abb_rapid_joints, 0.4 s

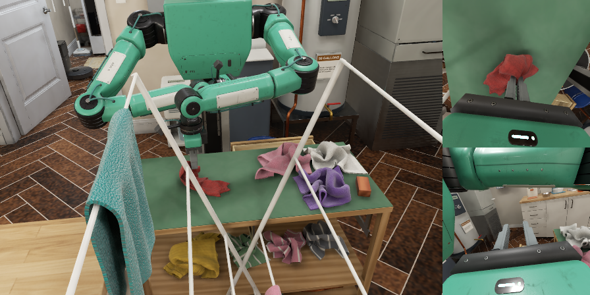R joints 61 28 -94 131 -133 4 -167, 278 149 1048, -21 98 0, 98 21 -1, 30. L joints 79 4 -89 79 -101 88 -11, 580 -96 910, -1 -1 -100, -100 -7 1, 4. Torso joints 651. Base. Camera 1498 -81 1531, -85 7 -53, 10 99 -4
T_ROB_R: MoveAbsJ [60.7,27.8,-93.6,131.3,-133.4,4.3,-167.1], vmax, fine, tool0;
T_ROB_R: g_MoveTo 30.3;
T_ROB_L: MoveAbsJ [78.9,4.0,-88.7,79.0,-100.5,88.0,-11.0], vmax, fine, tool0;
T_ROB_L: g_MoveTo 3.8;
Set_torso [651.4];
Set_base [0.0,0.0,0.0];

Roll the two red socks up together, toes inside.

T_ROB_L: MoveAbsJ [76.9,-1.5,-90.4,73.7,-102.4,85.8,-10.4], vmax, fine, tool0;
T_ROB_L: g_MoveTo 0.0;
